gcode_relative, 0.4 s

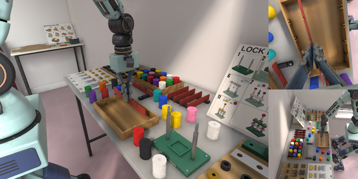R 404 109 863, 0 0 -100, -99 -10 0, 2. Base. Camera 168 -449 1184, 39 81 -43, 89 -46 -5

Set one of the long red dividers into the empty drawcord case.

G91 G1 X-1.7 Y-3.0 Z-7.1 A0.2 B-0.1 C0.5 S0.0
